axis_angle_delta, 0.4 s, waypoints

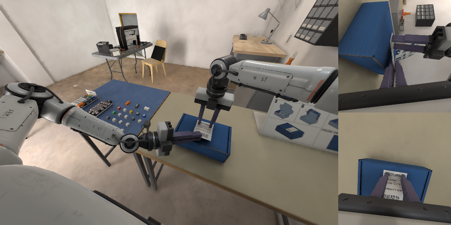R 540 19 85, 4 0 -100, -1 -100 0, 40. L 446 36 95, 60 -78 -17, 25 -2 97, 6. Base. Camera 146 33 472, 68 29 -67, 40 -92 0

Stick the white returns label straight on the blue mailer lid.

right position: 0.0 0.0 -0.5; rotation: -0.56 0.04 -0.83 0.1; gripper: 4.0
left position: -0.3 0.4 0.0; rotation: 0.65 0.76 -0.08 1.1; gripper: 1.4
